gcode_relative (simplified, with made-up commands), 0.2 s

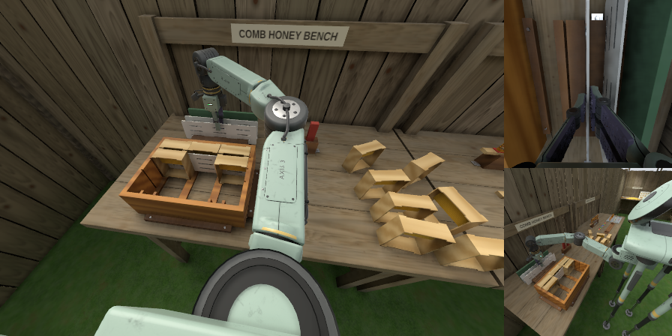R 826 243 90, 0 0 -100, 100 0 0, 6. Base. Head 8 49. Camera 233 11 518, 65 9 -75, 14 -99 0

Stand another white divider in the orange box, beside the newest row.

G91 G1 X0.0 Y0.0 Z0.0 A0.0 B0.0 C0.0 S0.3
